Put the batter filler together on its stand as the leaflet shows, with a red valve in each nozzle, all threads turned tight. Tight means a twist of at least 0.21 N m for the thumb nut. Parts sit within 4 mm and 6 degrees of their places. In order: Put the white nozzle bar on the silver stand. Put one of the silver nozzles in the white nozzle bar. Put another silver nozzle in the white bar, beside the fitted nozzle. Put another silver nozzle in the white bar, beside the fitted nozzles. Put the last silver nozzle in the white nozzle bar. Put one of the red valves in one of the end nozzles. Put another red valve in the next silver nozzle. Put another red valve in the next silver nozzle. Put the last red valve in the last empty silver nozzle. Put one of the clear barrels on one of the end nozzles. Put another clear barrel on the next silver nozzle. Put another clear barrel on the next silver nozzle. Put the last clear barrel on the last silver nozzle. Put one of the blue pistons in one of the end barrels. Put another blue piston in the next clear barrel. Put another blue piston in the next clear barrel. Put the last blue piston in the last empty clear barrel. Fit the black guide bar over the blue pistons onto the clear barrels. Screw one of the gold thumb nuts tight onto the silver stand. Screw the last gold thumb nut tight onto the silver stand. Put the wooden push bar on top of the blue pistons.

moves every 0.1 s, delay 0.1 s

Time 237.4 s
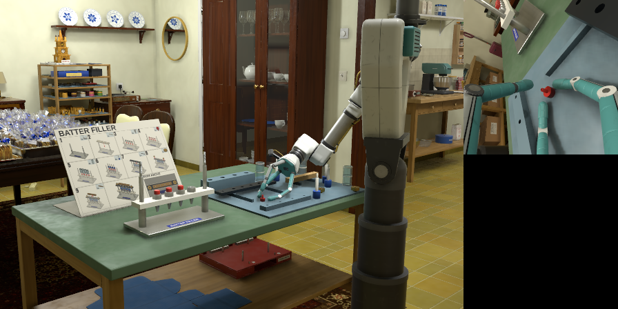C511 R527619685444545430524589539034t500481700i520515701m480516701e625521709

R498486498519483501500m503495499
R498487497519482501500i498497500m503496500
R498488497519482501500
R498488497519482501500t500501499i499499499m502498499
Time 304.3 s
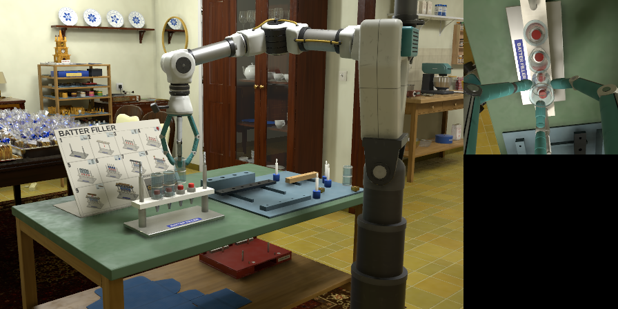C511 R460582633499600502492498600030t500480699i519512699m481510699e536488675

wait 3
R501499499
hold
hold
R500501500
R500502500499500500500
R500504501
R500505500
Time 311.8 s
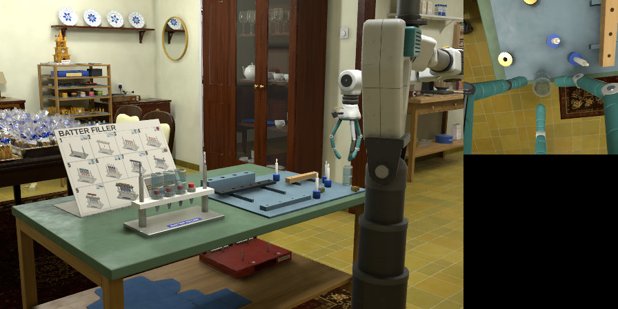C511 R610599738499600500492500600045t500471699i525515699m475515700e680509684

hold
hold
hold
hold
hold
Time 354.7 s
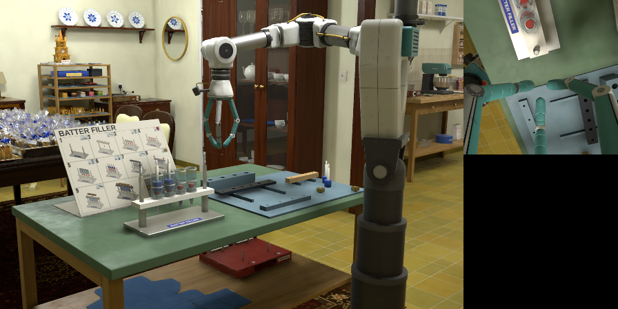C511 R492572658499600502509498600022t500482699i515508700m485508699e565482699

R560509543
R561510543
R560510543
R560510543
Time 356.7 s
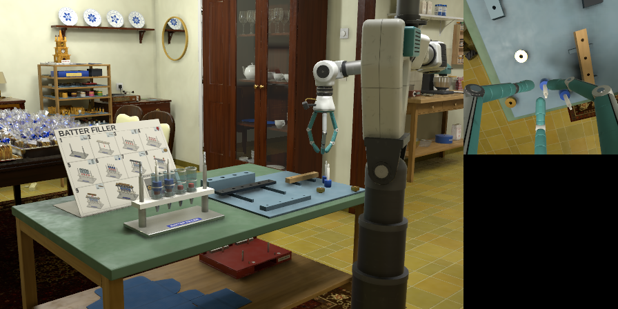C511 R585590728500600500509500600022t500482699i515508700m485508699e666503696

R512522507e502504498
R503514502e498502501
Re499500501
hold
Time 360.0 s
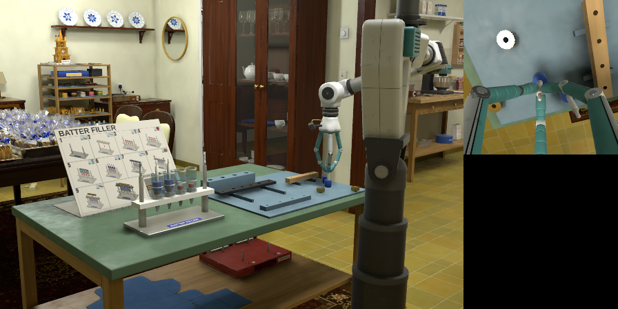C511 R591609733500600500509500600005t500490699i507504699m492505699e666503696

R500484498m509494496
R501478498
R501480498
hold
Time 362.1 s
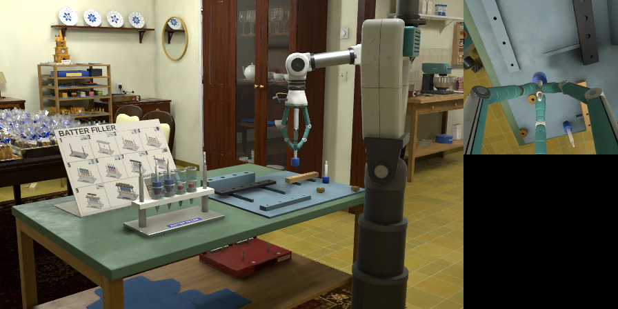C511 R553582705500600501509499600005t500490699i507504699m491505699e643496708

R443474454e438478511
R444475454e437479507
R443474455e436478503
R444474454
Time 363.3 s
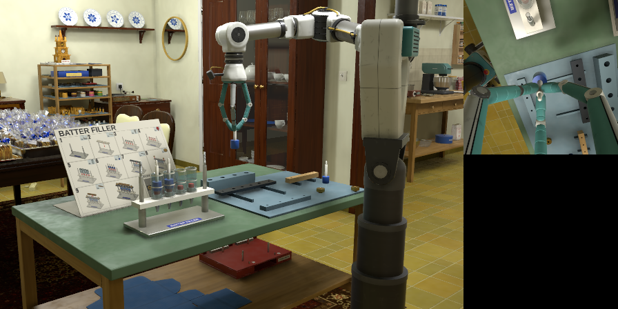C511 R499558664501600501509499600005t500490699i507503699m492505699e579476705

R443474454
R444474454501500500500e444487460
R444474454e446487456
R444475455
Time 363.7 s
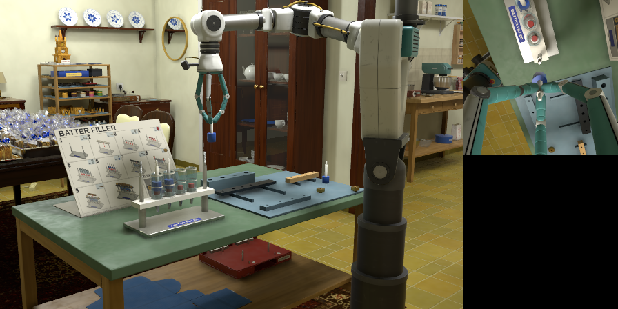C511 R480551650501600501509499600005t500490699i507503699m492505699e559473694

R448481458
R453491462i491495496m510494495
R465509471
R477526480
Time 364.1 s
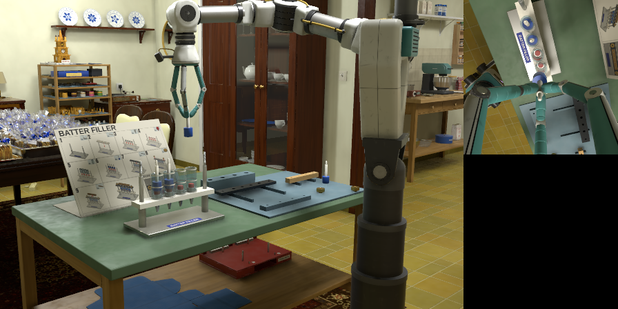C511 R464546637502600502509498600005t500490699i507503699m492505699e543470679

R488543489
R495553495
R499551497
R500542498
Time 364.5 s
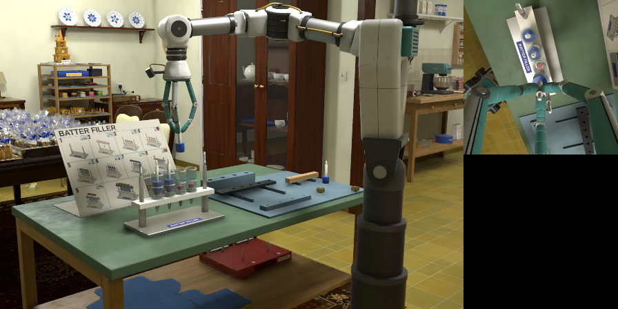C511 R459559634501600502509498600005t500490699i507503699m492505699e537476674

R501526498
hold
hold
hold
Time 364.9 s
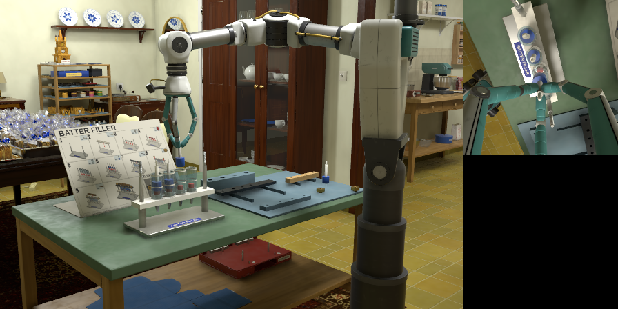C511 R459568634501600502509498600005t500490699i507503699m492505699e536482674

Ri490496496m509493496
hold
hold
R501500499500500501500
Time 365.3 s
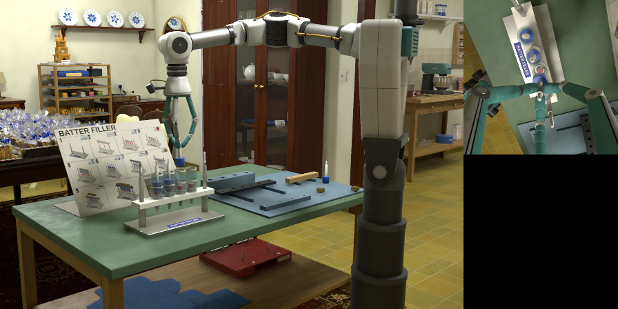C511 R459568634501600502509498600005t500490699i506504699m491504699e536482674

R501502499499500502500
R502504499
R502506499499500502500
R502508499i492494496m510495496
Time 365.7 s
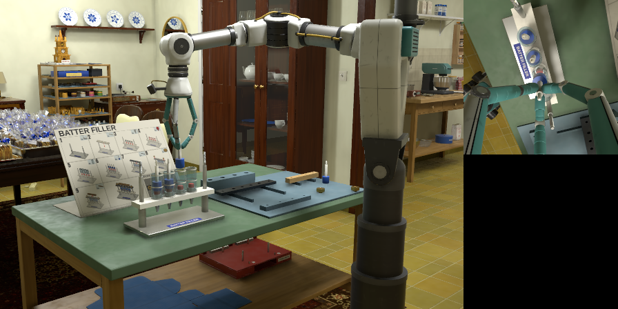C511 R459569634499600501509499600005t500490699i506504699m491504699e537482675

R501511499t500504499i495496498m507497498
R501517499e499507500
R501522499
R500525498m508496497
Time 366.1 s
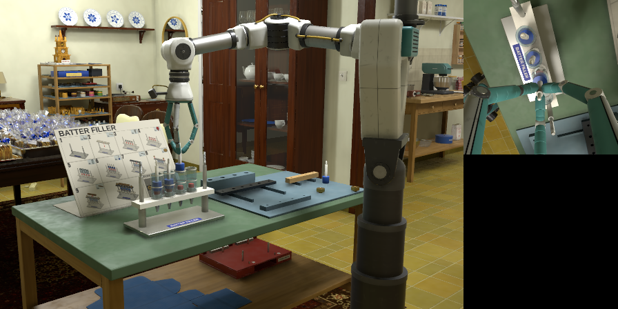C511 R460573634498600501509500600006t500490699i507504699m491504699e538484676

R500525498
R500521499
R501515499i494496497
R501509499t499505498m509496497
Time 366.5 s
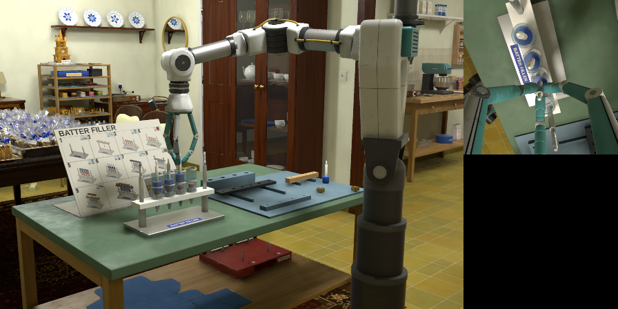C511 R459581634499600500509500600006t500490699i507504699m491504699e537487675

hold
Ri493495497
hold
Rt499506498
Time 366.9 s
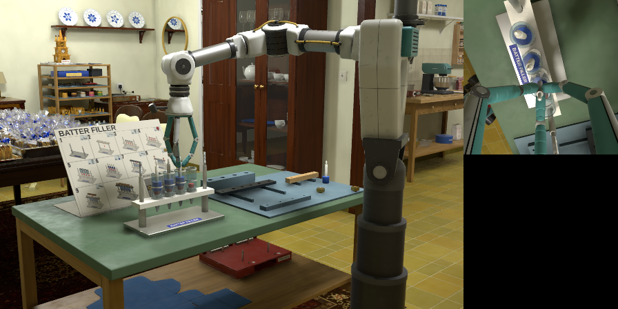C511 R459583634498600501509500600006t500490699i507504699m492505699e536489676

Rm509495496
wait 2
Ri492495497
R502499498m509495496
Rt499507498i491495496
Rm510494496
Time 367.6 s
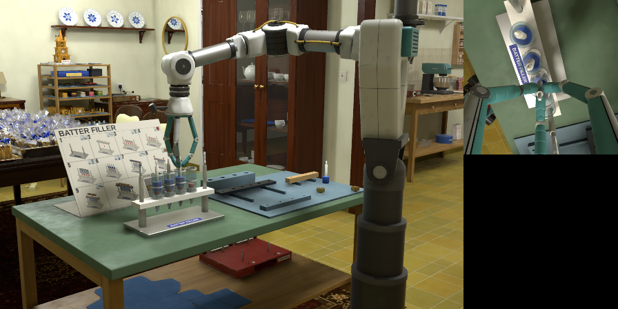C511 R459583634498600501509500600005t500490699i507503699m492505699e537489676

hold
R500499499
hold
hold
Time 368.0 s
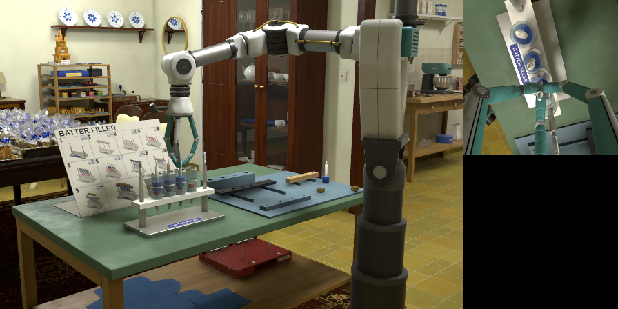C511 R460583634498600501509500600005t500490699i507503699m492504699e537489676

hold
hold
Rt500505498i494496497m507496497
Rt500502499i498499499m503499499
Rt500499500i501500500m499500500
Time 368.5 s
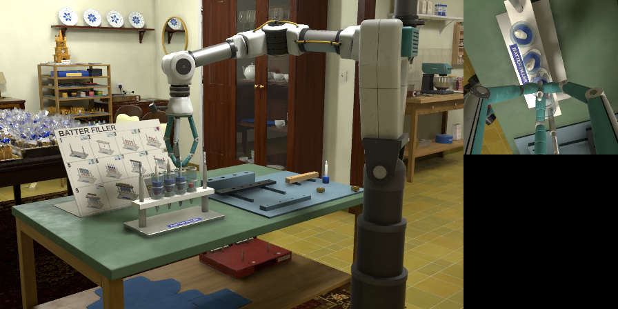C511 R460583634498600501509500600006t500490699i507503699m492505699e537489676

Rt500499500i501501500m499500500
Rt500498500i501501500m498501500
Rt500497500i502501500m498501500
Rt500495500i505503500m496502500
Ri506503500m496502500
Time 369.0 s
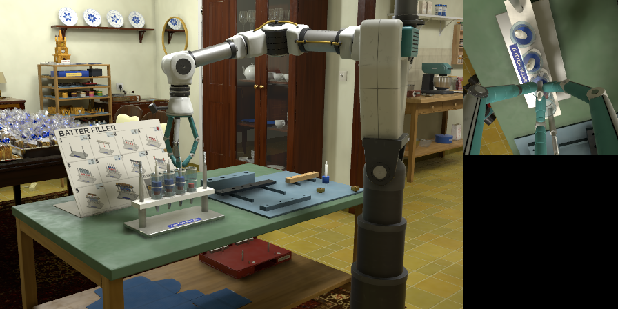C511 R460583634498600501509500600011t500487699i509505699m489506699e537489676

Ri505503500m497502500
hold
R501496499
R501485499
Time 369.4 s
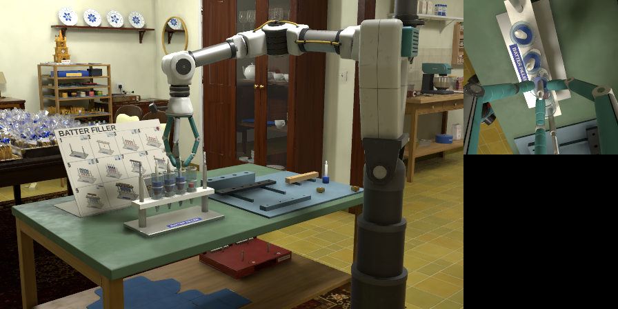C511 R460583634498600501509500600021t500483699i515508699m485508699e537489676

R501470499
R503458500t500500501
R507454504
R518463513
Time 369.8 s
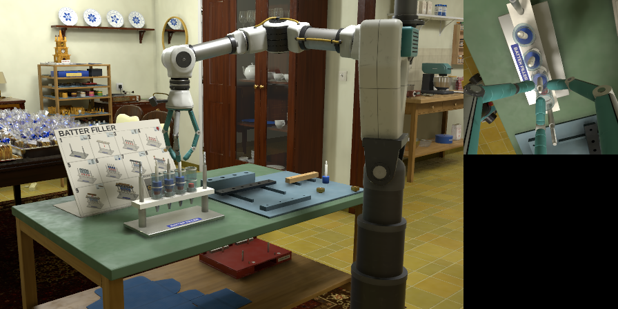C511 R460576634498600500509500600021t500483699i515508699m485508699e537485676

R530475524
R542489535
R551500542e547496543
R556506546e553499544
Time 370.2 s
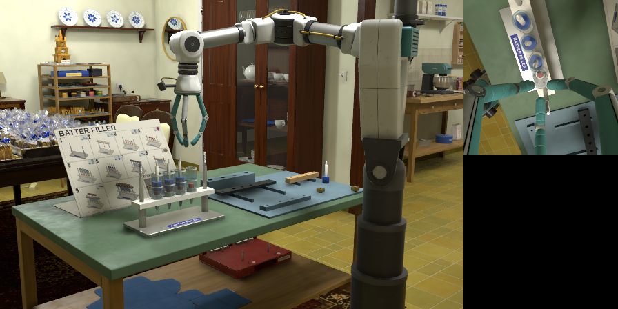C511 R467567640498600501509499600021t500483700i515508699m485508699e545480684

R557509548500500499500e556502542
R558510548e557504538
R557510547
R558509547
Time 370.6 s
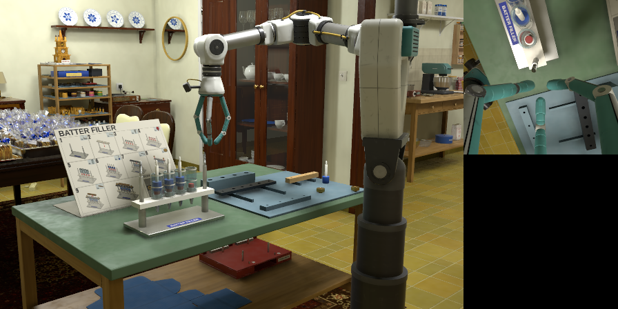C511 R484569656498600500509500600021t500483700i515508699m485508699e563480698

R558509547
R558509547
R558510547
R557510547e569512517
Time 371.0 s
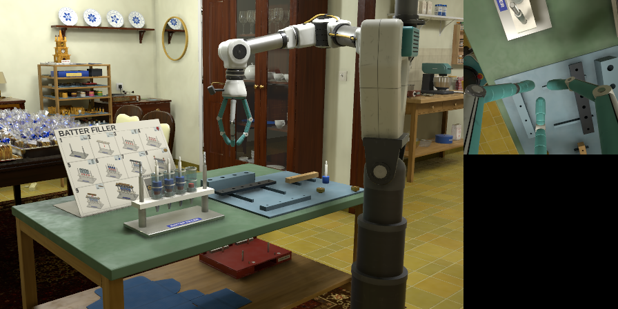C511 R502572671498600500509500600021t500483700i515508699m485508699e583482707

R557510548e568510512
R557510548500500499500
R557510548
R558510547
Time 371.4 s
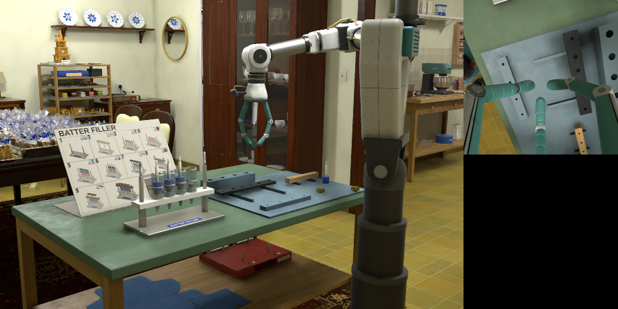C511 R520576687498600500509500600021t500483700i515508699m485508699e605486712

R558510547
R558510547
R558510548
R558510548501500499500
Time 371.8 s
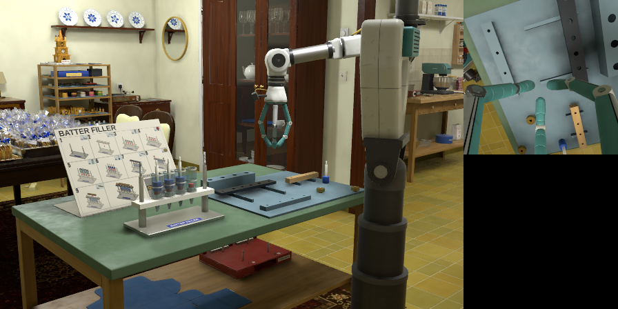C511 R539580702498600500509500600021t500483700i515508699m485508699e627491712

R557509548
R557509547
R558509548
R558510548
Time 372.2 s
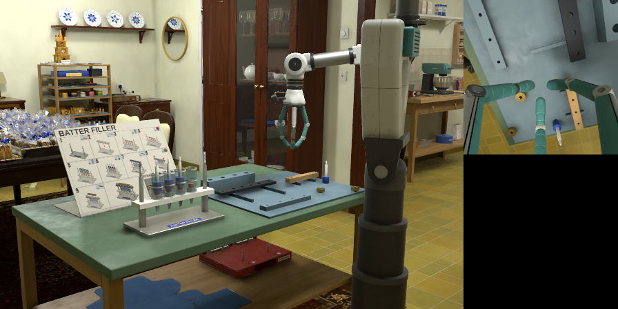C511 R556583718499600500509500600021t500483700i515508699m485508699e645497707

R558510548e537514481
R558510548e532513483
R557510547e526513485
R553514543500500499500
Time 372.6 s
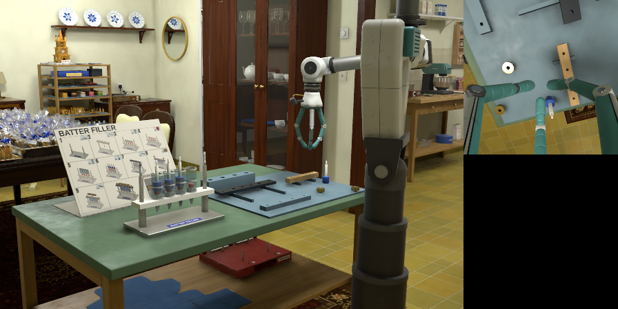C511 R575586734499600500509500600021t500483700i515508699m485508699e658501701

R546518538
R532523525
R518525513
R507519504
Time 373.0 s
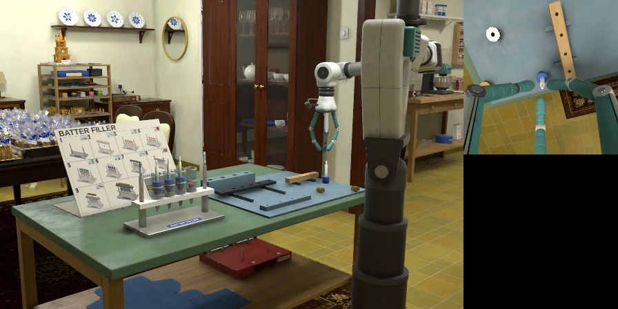C511 R590592747500600499509501600021t500483700i515508699m485508699e663503698

hold
R500503499501500500500
hold
hold
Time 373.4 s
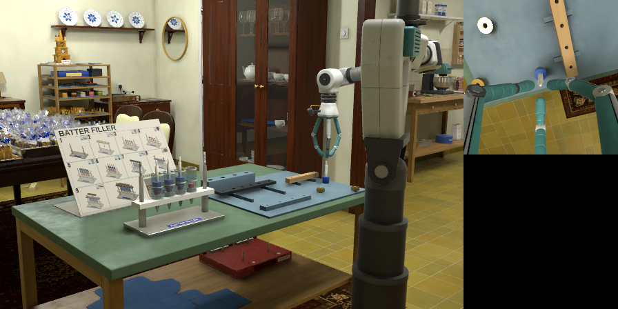C511 R591597748500600500509500600021t500483700i515508699m485508699e663503698

R501498498
R501499498
R501506498
R500514497
R500520498
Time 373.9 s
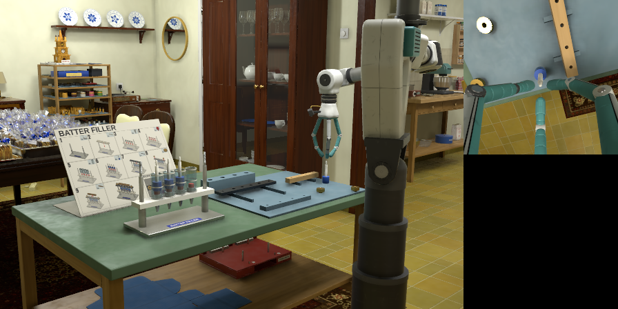C511 R592598748500600500509500600021t500483700i515508699m485508699e663503698

R500522498
R501522498
R501521498
R501515498
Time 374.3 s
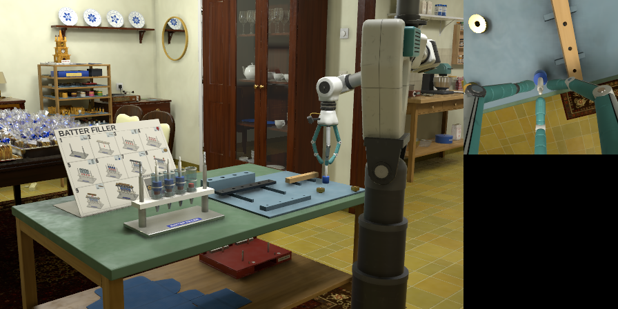C511 R591606748500600500509500600021t500483700i515508699m485508699e661502700

hold
hold
Rt500503500i498499501m502499501
Rt500506500i496498501m503498501
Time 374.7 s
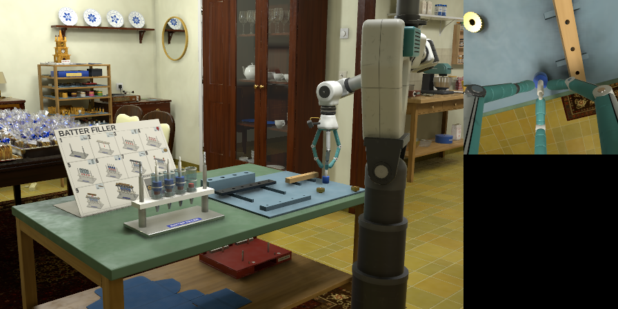C511 R591609748500600500509500600021t500483700i515508699m485508699e660502700

Ri496498500m504498500
Rt500506500i494497500m505497500
Rt500506500i494497500m505497500
Rt500506500i495497500m505498500
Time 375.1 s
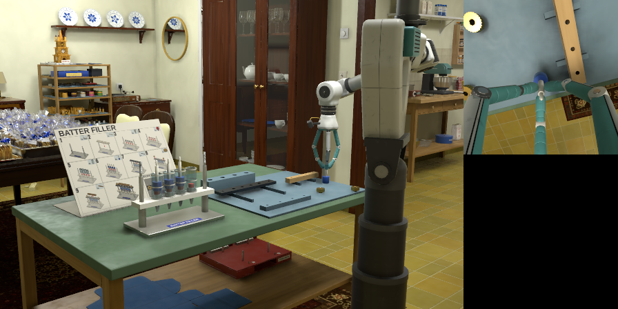C511 R591609748500600500509500600009t500491700i510506700m490505700e660502700

Rt500502499i497498499m503499499
Rt500506497i492495496m508495496
Rt500508496i488493494m512493494
R500496498
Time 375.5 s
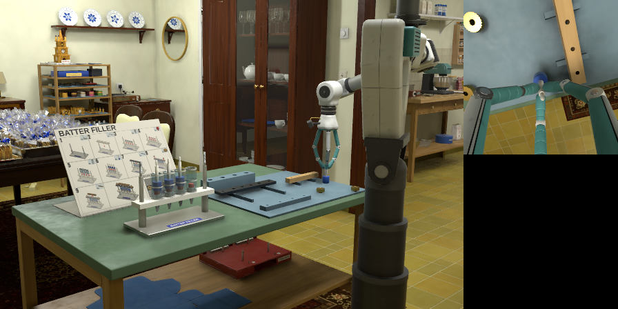C511 R592609748500600500509500600006t500492699i509505700m491505700e660502700

R500492498
R501484498m510495496
R501478498
R501480498
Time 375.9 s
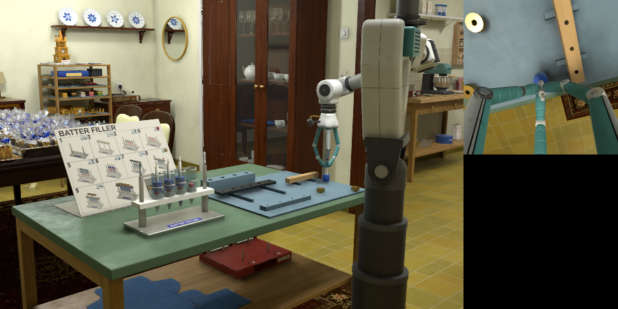C511 R592607748500600500509500600005t500493699i509505700m492504699e660502700

hold
hold
R500497499
hold
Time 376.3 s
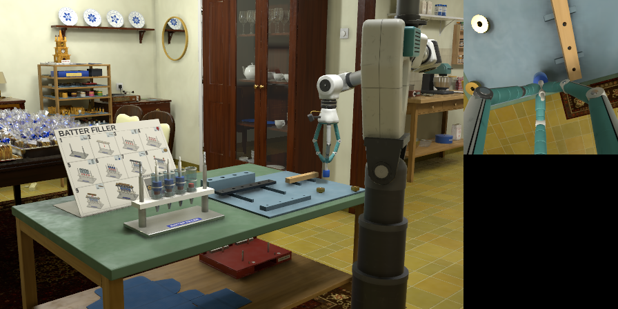C511 R592603748500600500509500600005t500493699i509505700m492504699e662502699

hold
hold
R492486491
R483474482
R468468470
